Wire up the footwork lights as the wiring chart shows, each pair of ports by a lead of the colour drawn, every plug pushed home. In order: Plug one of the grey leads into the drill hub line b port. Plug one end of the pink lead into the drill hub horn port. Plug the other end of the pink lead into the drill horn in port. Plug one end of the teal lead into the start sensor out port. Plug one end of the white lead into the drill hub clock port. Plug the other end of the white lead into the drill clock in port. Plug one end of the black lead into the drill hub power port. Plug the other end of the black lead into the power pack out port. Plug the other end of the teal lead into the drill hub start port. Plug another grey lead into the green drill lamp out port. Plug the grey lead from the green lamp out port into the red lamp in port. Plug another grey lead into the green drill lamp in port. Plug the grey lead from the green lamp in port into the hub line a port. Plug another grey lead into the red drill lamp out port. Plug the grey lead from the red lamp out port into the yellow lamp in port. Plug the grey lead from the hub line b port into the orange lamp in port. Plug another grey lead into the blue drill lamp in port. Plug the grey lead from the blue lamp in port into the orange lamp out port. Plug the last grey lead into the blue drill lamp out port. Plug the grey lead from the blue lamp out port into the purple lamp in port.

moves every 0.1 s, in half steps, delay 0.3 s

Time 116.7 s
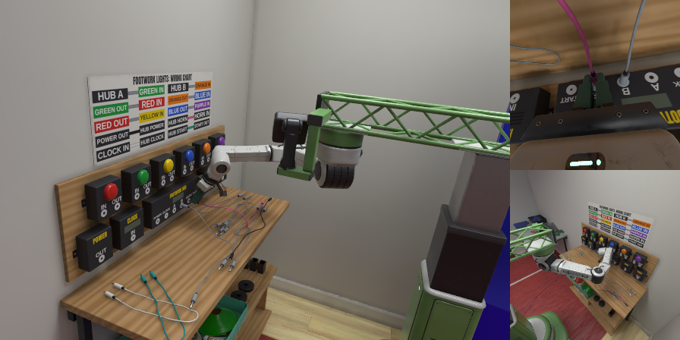C519 R447661591452586518464500407011e554600602

R478498509
hold
hold
hold
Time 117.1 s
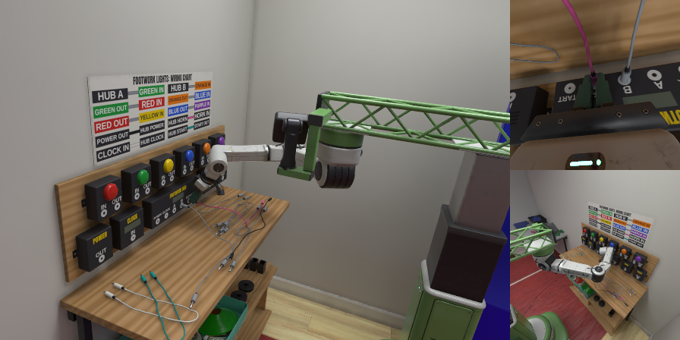C519 R445661592454587518464500407011e551600601

R492496503502500505519
R497496501
hold
hold
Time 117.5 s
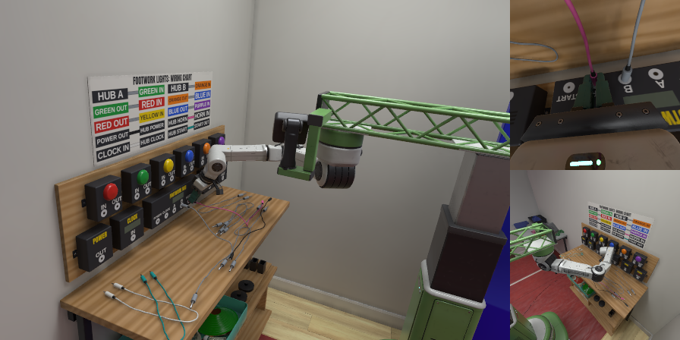C519 R444661592454587518464500407011e551600601

hold
hold
hold
hold
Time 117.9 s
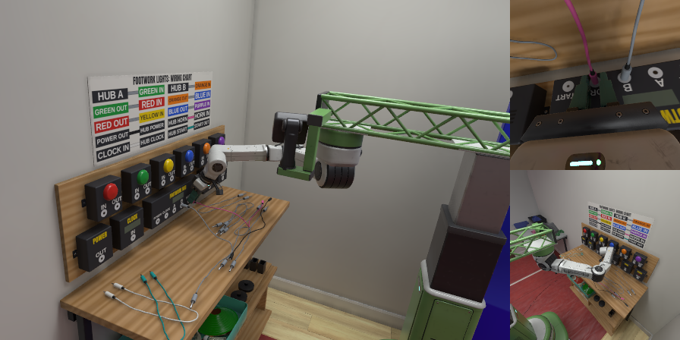C519 R443661592453586518464500407025e551600601

hold
hold
hold
hold
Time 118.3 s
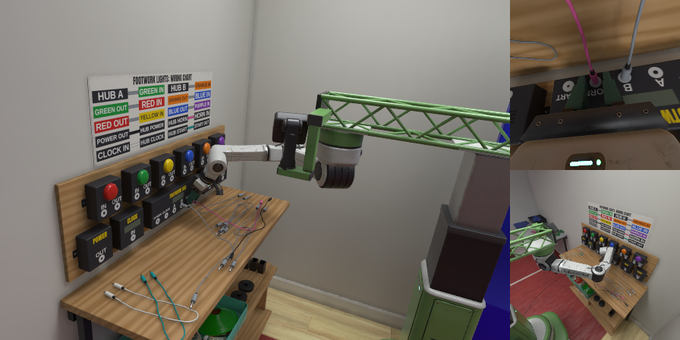C519 R444661592452586518464500407030e551600601

R506492496
R516484494
R533470487
R552462481
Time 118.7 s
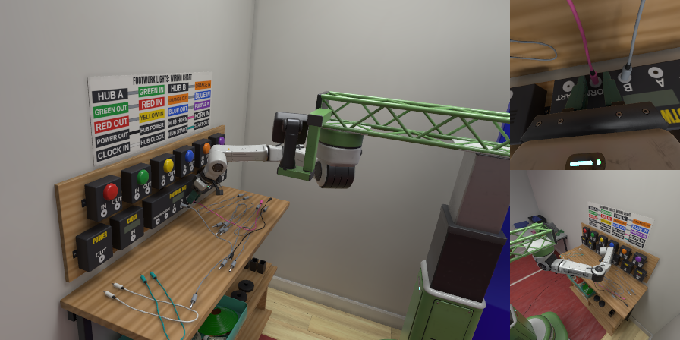C519 R444661592452586518464500407030e551600601

R573458473e562478514
R590462475500504500500e572478512
R597476492498512499500e578482509
R598490518499522497500e580488505
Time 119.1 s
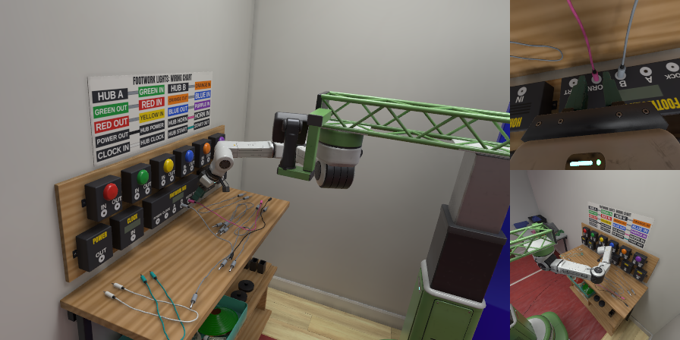C519 R452654589452586519464500407030e557596603

R591506555497534496500e580500501
R586520584497546496500e568504497
R584526598497552496500e563510495
R582528602498552495500e556512494
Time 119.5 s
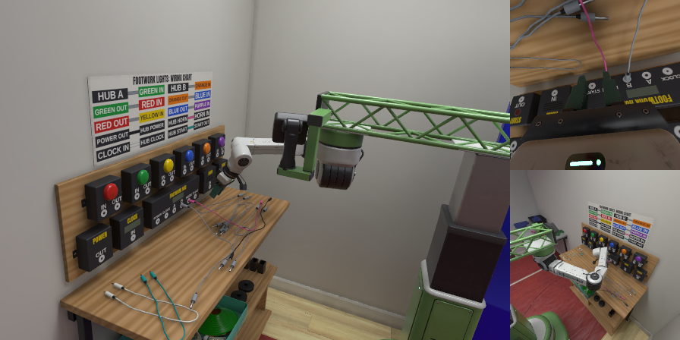C519 R472650590455586524454500411030e573593605

R582526602497552496500e553508492
R582528602497552496500e546512491
R583526600496552498500
R583528600496552498500
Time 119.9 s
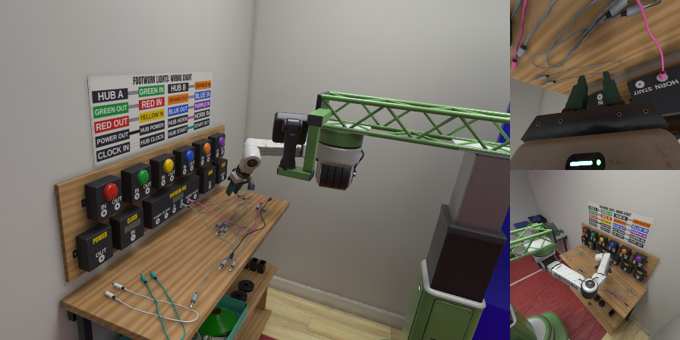C519 R489655610468588536425500434030e587595604

R583528600496552498500
R582526597496552498500e521514493
R580524592496550498500e514518494
R571522583496546498500
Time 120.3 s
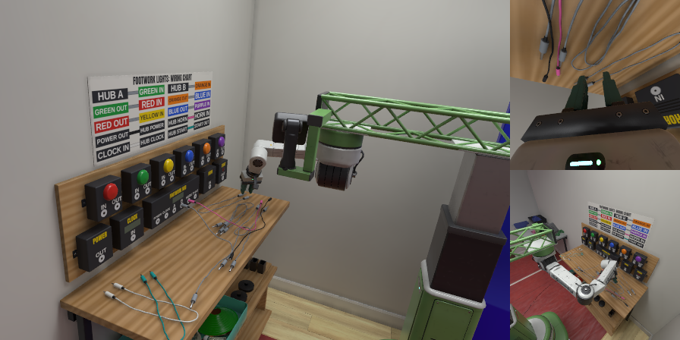C519 R506661631484589543406499466030e596597602

R554518564498534499500
R535510542500522500500
R519504520500512500500
hold
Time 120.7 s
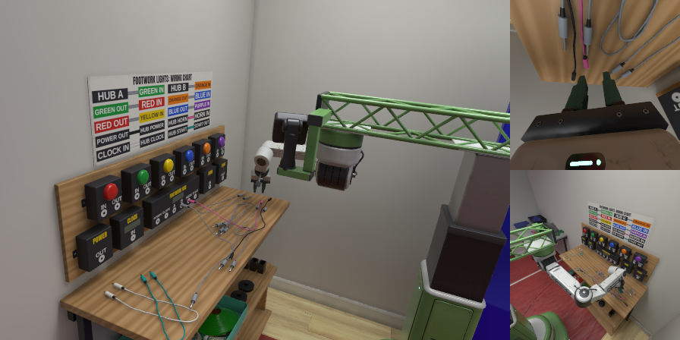C519 R522667650500591542400500500030e600600601

hold
R498500499
hold
hold
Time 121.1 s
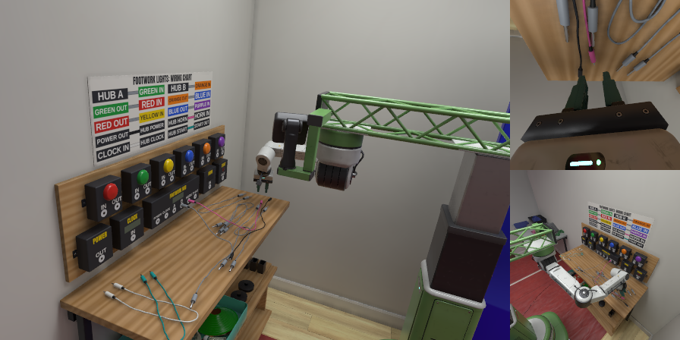C519 R525668654503591542400500508030e600600601

R500498500500500500490
hold
hold
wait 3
R500502500
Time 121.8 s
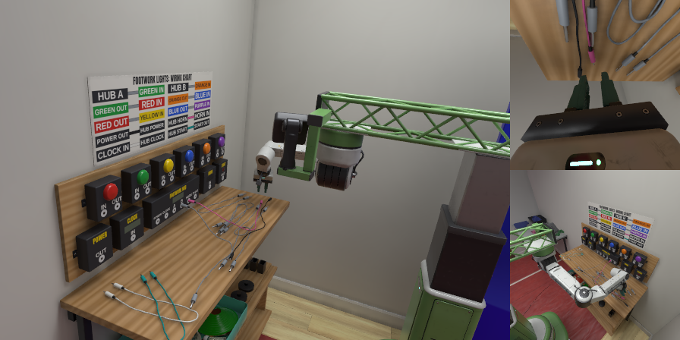C519 R525668654503591542400500508025e600600601

R501514498
R501528498
R501548498
R501560498
R502558501500502500500e495538493
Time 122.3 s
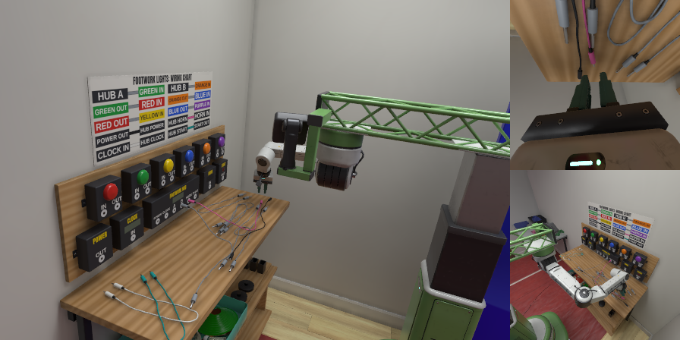C519 R525669654503591542400500508020e600601601

R500546500
R500530500
R500516500
hold
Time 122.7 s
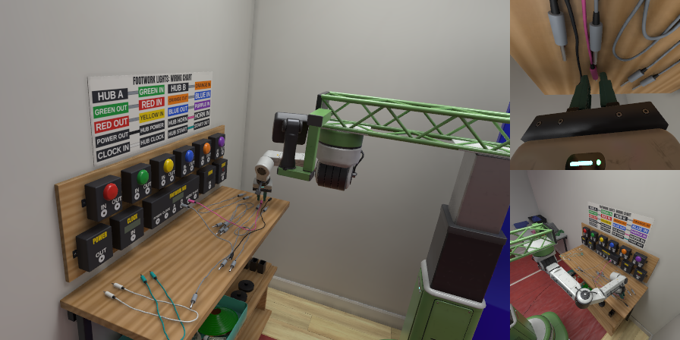C519 R525681654504591542400500508020e598607600

hold
R501500498500500500480
hold
hold
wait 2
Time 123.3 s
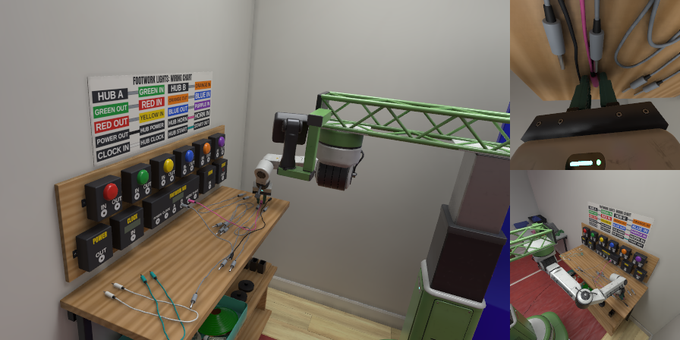C519 R525684654504591542400500509020e598610600

hold
hold
hold
R500484500
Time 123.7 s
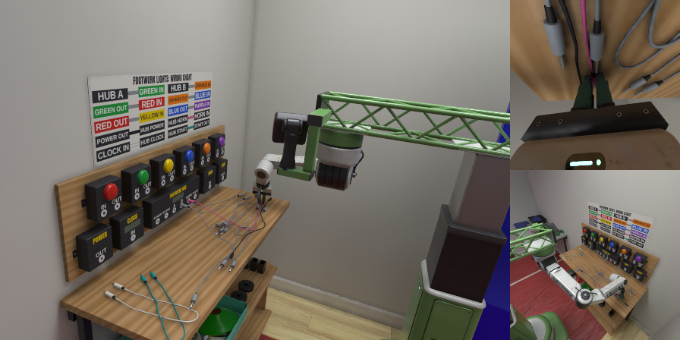C519 R525684654504591542400500509011e598610600

R500466500
R498440499500498500500
R495420497501494498500
R487400489500484496500
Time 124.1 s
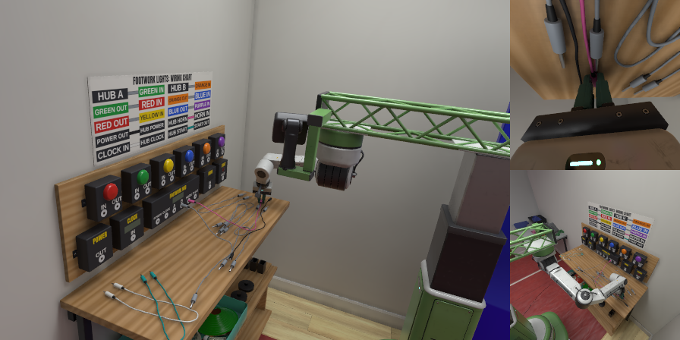C519 R525682653504591542400500509011e598609600

R480392481499476493500e503440508
R470384474500468491500e501434507
R466382470501462489500e495428506
R462382468502458487500
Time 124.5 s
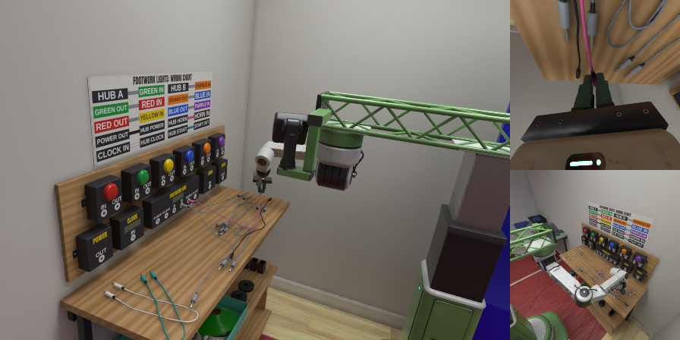C519 R523665652502590543400502501011e600600601

R458390467502454487500
R452418461504446487500
R445452453507438486500e481470502
R436504449510430485500e478498505
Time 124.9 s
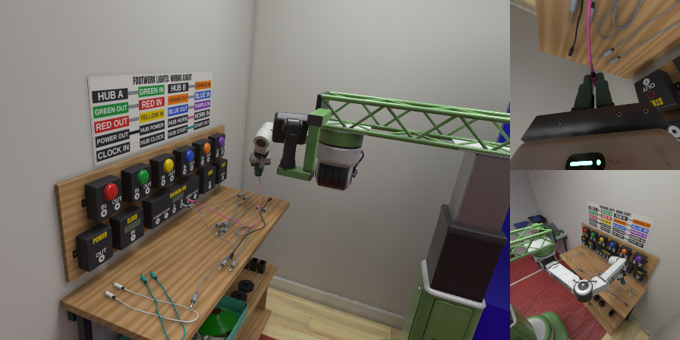C519 R516640646497590543404510473011e599585602

R430548446514426485500e474522508
R430578448515428487500
R430586457513436491500
R423582476510452494500
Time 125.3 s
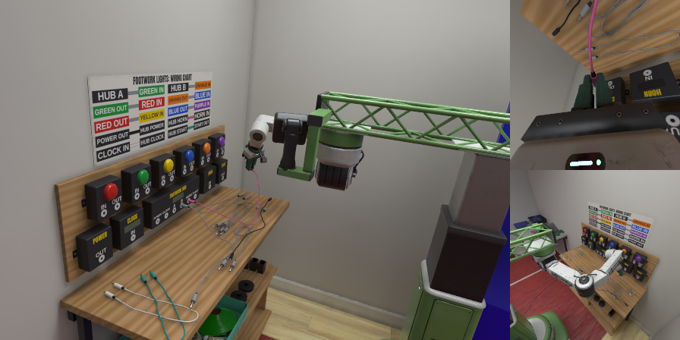C519 R506633637488589545423520439011e595578603

R414570498508468497500
R408554516504484500500e418542505
R411542528e415536501
R426532529500500500500e426528497
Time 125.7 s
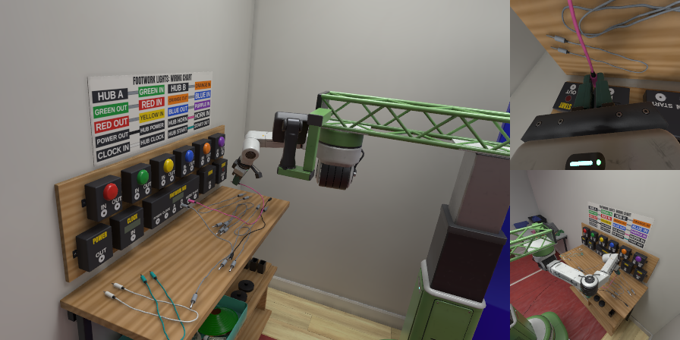C519 R490650629475586544460532414011e587585605

R444522524e440520495
R465510517
R482504509
R494500504
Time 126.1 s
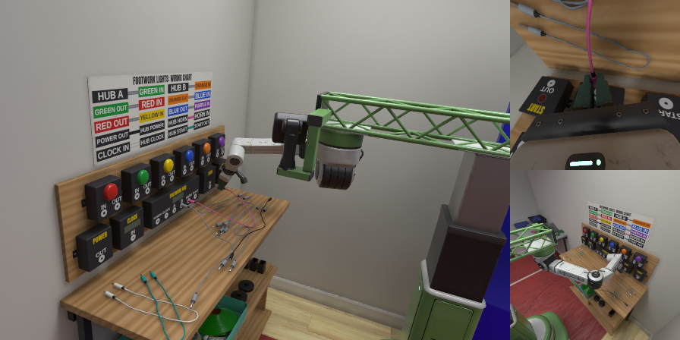C519 R473660633472585544467534412011e570593605

hold
hold
hold
R497498501
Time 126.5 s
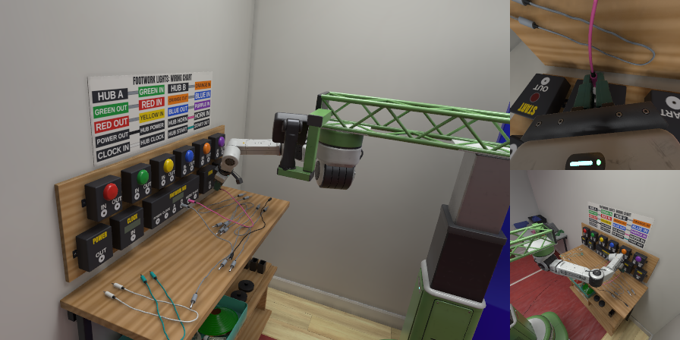C519 R467661635472585544466534412011e565594604

R494498504
R489498504
R489500504
R487500505
R486500506
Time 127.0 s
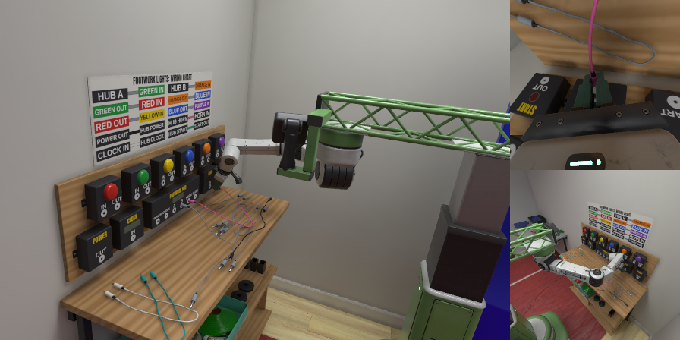C519 R467661636472585544466534412011e564594604

R482498505
R479498507
R479498507
R479498507
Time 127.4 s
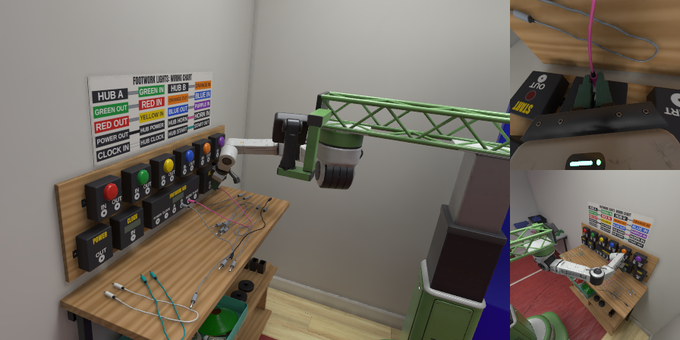C519 R464661637472585544466534412011e561595604

R484498506
hold
hold
R492498503504498506519
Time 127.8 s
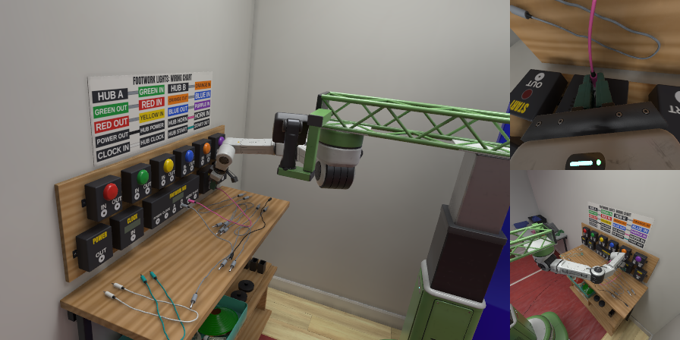C519 R462662638474586543466534412011e558595603

R496498500
R497498501
hold
hold
hold
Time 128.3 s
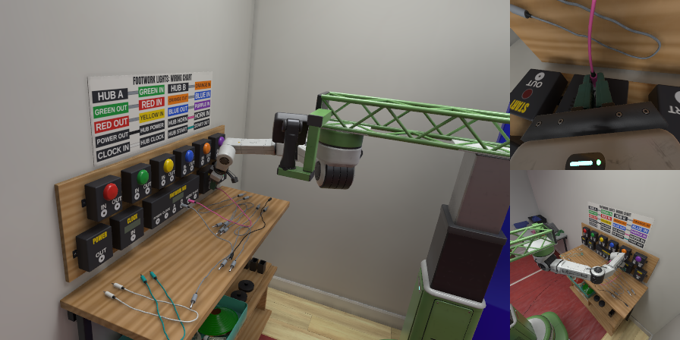C519 R462662638473586544466534412011e559595604

R501498498500500500500
hold
hold
R500500500
hold
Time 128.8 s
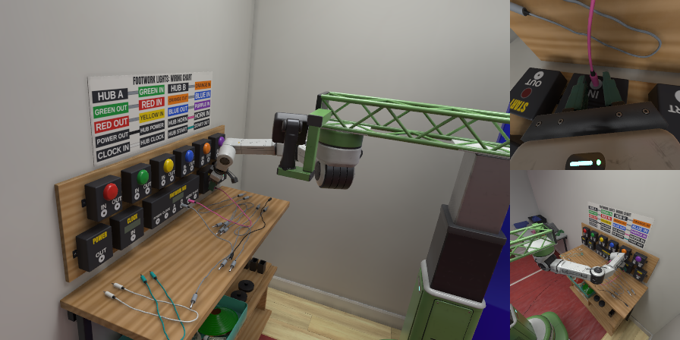C519 R462661638472585544466534412030e559595604

hold
R504492495
R512482488
R529470481
R547462472
R567458462e572474508
R578462453e581476506
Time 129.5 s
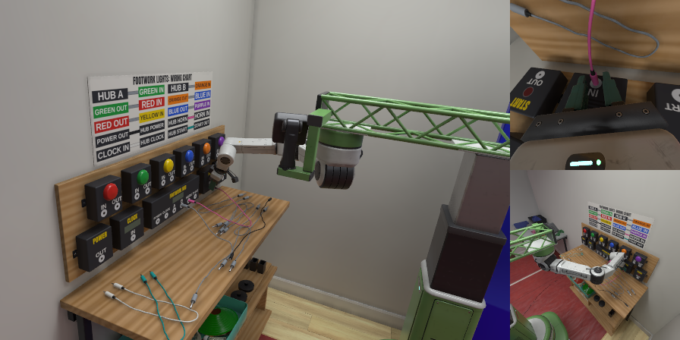C519 R462660637472585544466534412030e560593604

R567472439497504501500e565482503
R542482423496506500500
R505496402493508501500
R478504389492512503500
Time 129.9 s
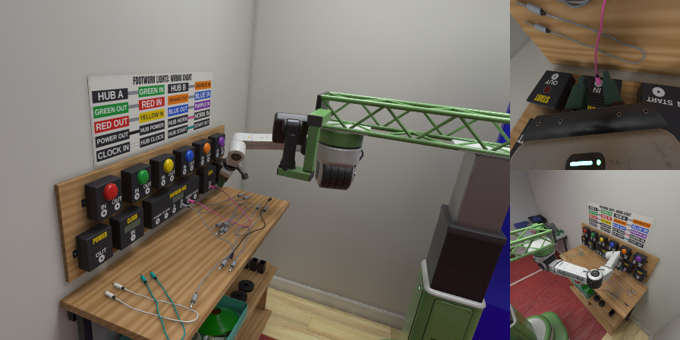C519 R473653630471585545466535413030e574588605

R461510379492512503500e428514498
R459510378492512503500e417520493
R457512377492512503500e410518490
R456510379492514503500e400522481
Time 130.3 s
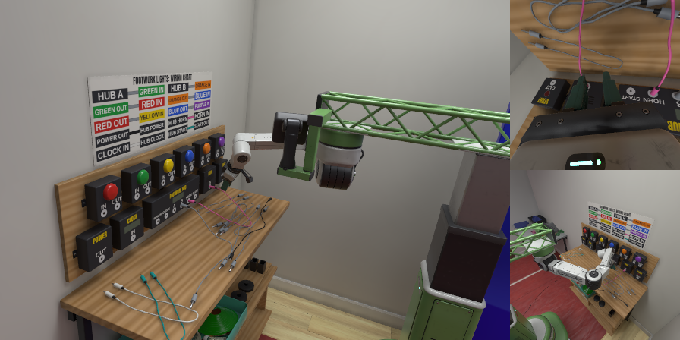C519 R479650610472586543460530413030e574586605

R456510379494514504500e397522475
R458510380494512504500e398522468
R458510380493512505500e400522463
R456510379491512505500e398524453
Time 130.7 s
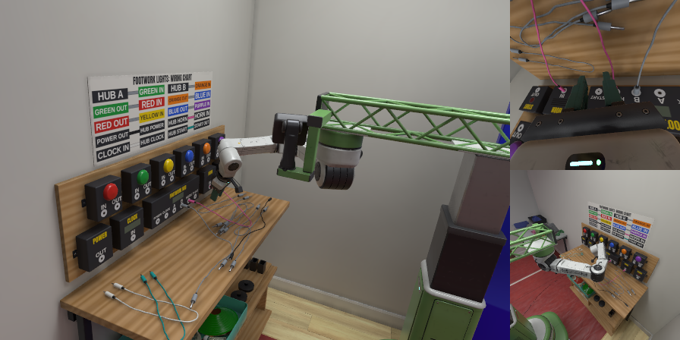C519 R470652585474588541452525416030e555590603

R454512380493512505500e398528444
R453512382493512505500e402528437
R452516383493512505500e405526430
R449518384494512504500e409526423
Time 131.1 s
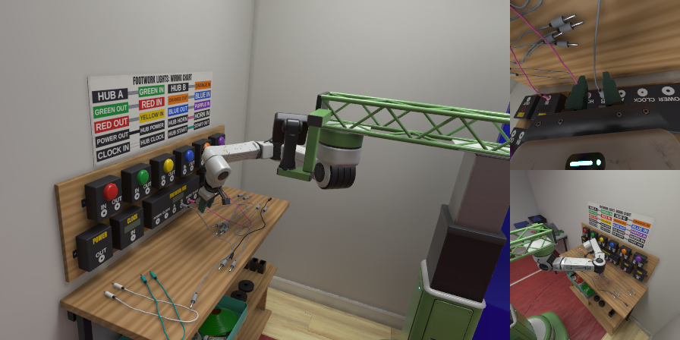C519 R461655560475589538443519420030e534595595

R447518385496512505500e413528414
R444520386495512506500
R444520386492512507500
R444520386492512507500
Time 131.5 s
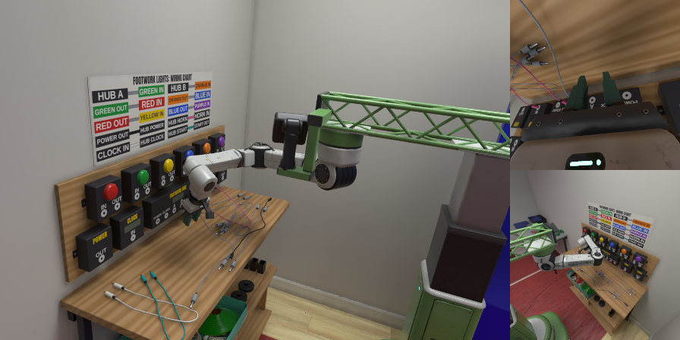C519 R451658535476590537436513425030e514601580

R446520387495512506500e441518396
R446520387495512506503e449520393
R448518392495510506500
R451516403495510506500
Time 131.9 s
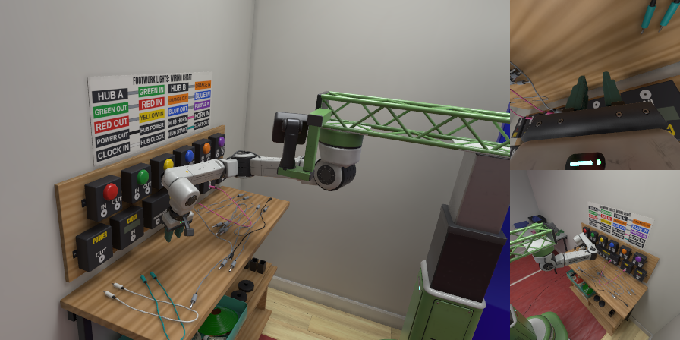C519 R440662514475590535429508430030e498605561

R462512426497508507500
R475508450497504505500
R486502478
R495498493
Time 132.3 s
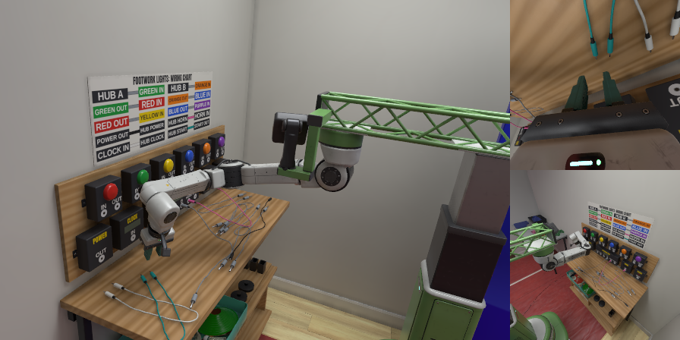C519 R428666489475591534423502437033e488607538

hold
R500498500
hold
hold
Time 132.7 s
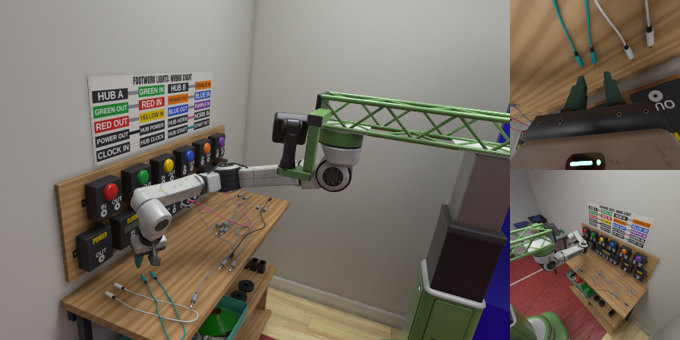C519 R425668482474591533421500438033e487607531

hold
R499500502
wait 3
R500498500500500500484
hold
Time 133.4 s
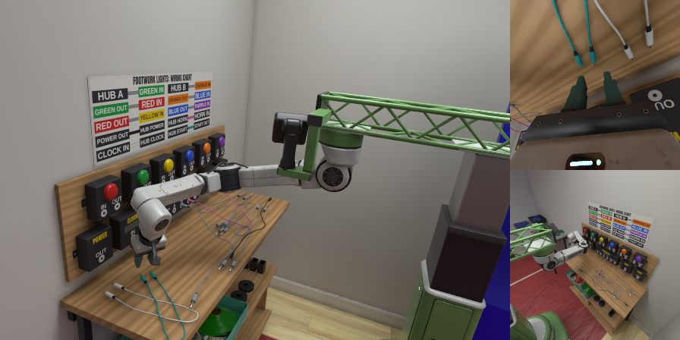C519 R425668482474591533421500438033e487607531

hold
hold
hold
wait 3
R502510501500502500500
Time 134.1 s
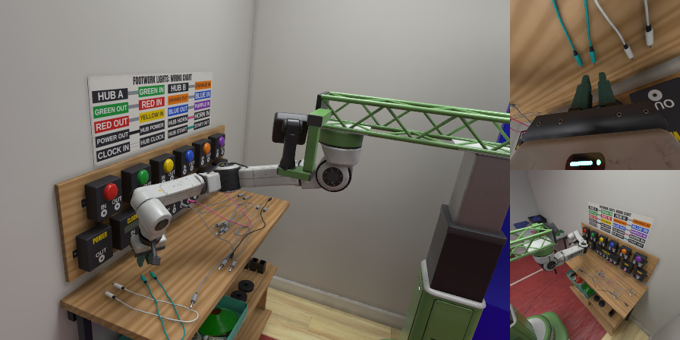C519 R425668482474591533421500438017e487607531

R500528500
R500550500500502500500
R498566499500502500500
R498562499e509536486
R496544498
R494522495
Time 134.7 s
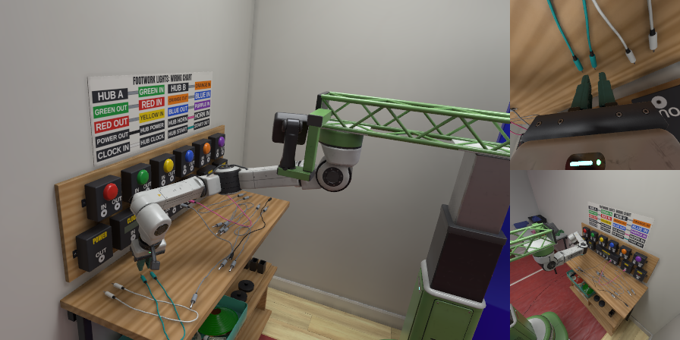C519 R425673482474591534421500439017e487610530

R491508491
R489502490
R490502493
R494502495
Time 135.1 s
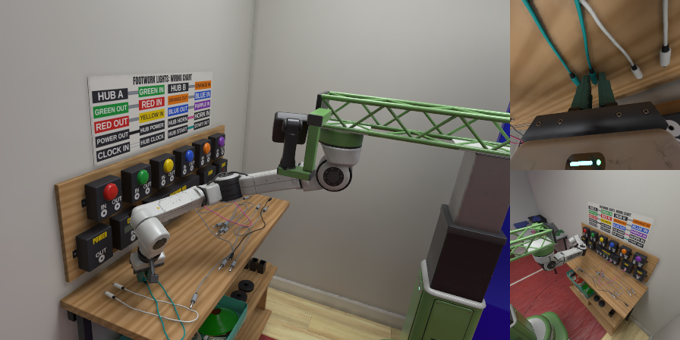C519 R424683482475591534420500440017e488615527

R496502498
R500502500
hold
R500500500500500500483
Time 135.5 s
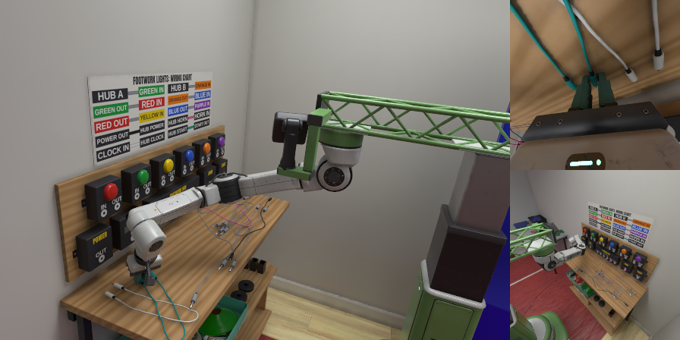C519 R422684480475591534420500440017e488615524

hold
hold
hold
hold
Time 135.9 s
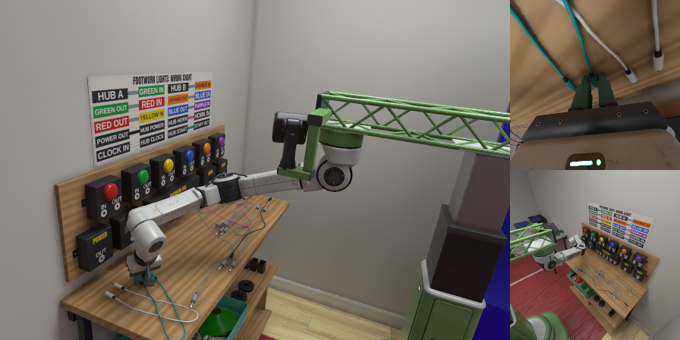C519 R422684480474591534420500440017e488615524

hold
hold
hold
R500486500
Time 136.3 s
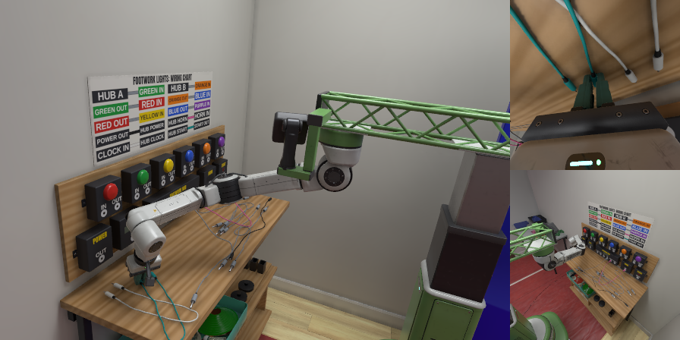C519 R422684480474591534420500440012e488615524

R500466500
R500440500
R502420501
R500404500500502500500
R503400499500506500500e490454506
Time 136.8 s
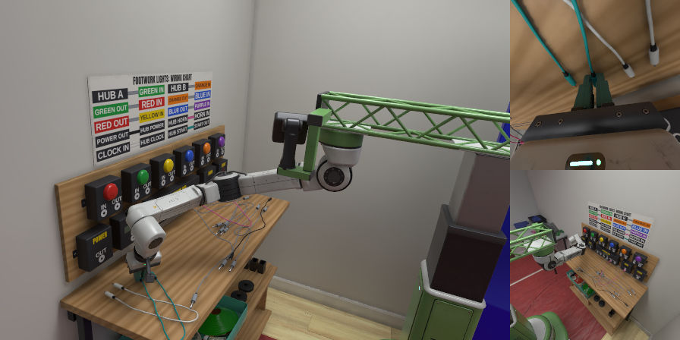C519 R422680480474591534420500439011e487613525

R510404498502522501500e489454490
R519410498502542501500e484434472
R530418492504568500500e485416453
R539424492506588501500e487406436
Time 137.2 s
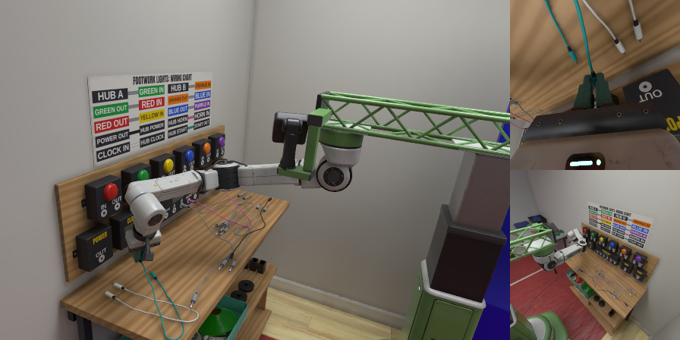C519 R422663480475591534419500441011e485604527

R544428488506600501500
R545426486504604500500
R546430482505604498500e503442439
R544430482506602496500e509418449
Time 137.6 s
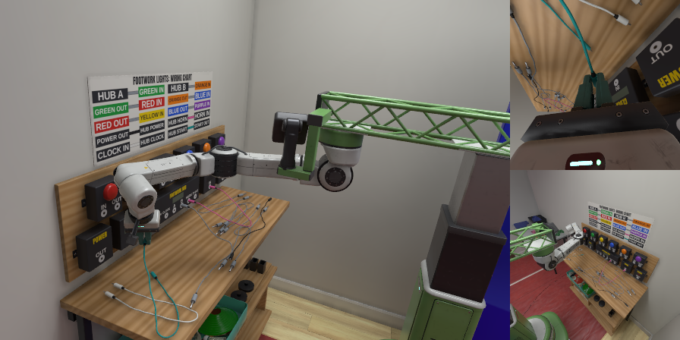C519 R428645479492589544402500481011e483588519

R541428480505600498500e510424465
R539434479504598497500e511446490
R537432478503600495500e508456511
R535432477501604494500e504464538
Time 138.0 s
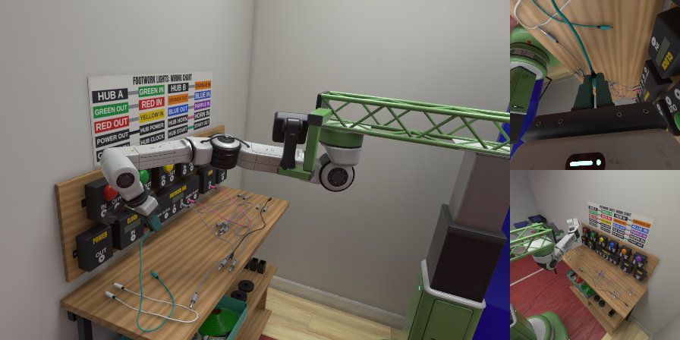C519 R438629475529587539420500560011e483576507

R531430477499606493500
R525430476499606493500
R519430478499606493500
R518430477496606494500
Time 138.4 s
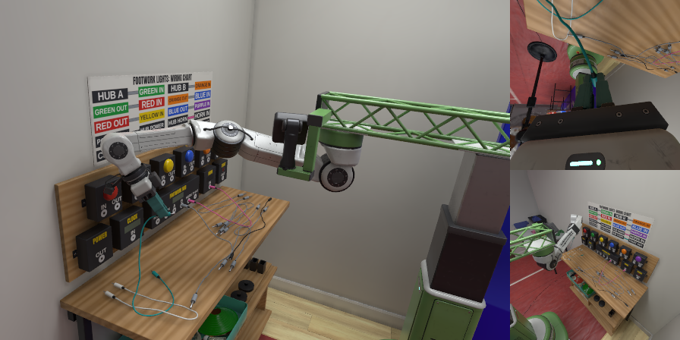C519 R446614470550586510481499598011e485565508

R515428478494606495500
R512426479494606495500e548462621
R509418482490596493500e542488607
R505404485484580492500e535502588
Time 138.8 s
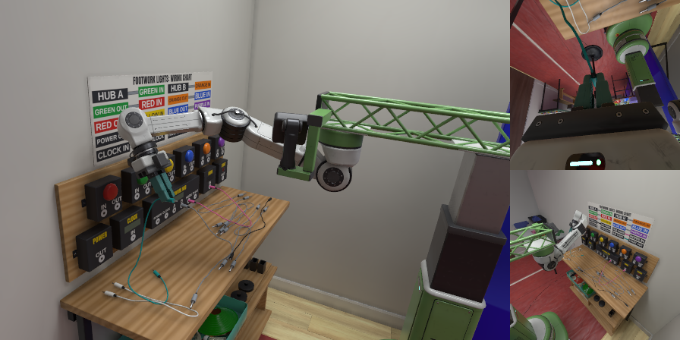C519 R449600465547584471553500585011e488557528

R502386487478560491500e531498564
R501372489471544491500e522500542
R499374493469530491500e514502527
R498384495472524493500e512498517
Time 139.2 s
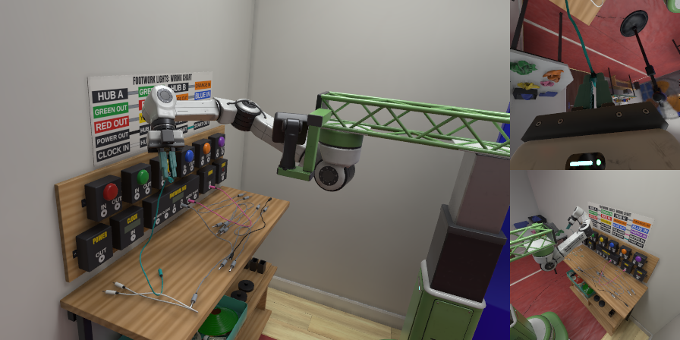C519 R451581461522578441593500536011e497552550

R497402496476518495500e512490512
R497416496479516498500
R497424496480514499500
R497426496480514499500
